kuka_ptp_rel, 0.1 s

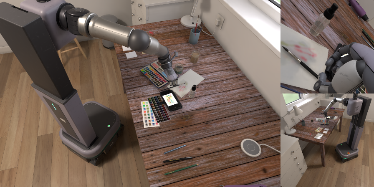R joints 77 86 60 88 55 71 -28, 295 -557 784, 12 -9 -99, -61 -80 0, 8, tips 15 24 90, 15 54 92, 6 37 62, -8 34 56. Torso joints 812. Camera -445 -796 1635, 53 34 -78, 52 -85 -2

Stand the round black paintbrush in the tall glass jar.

PTP_REL {A1 -0.68, A2 -1.51, A3 -0.45, A4 -2.08, A5 1.84, A6 -0.80, A7 -0.94}
GRIP(8.9)
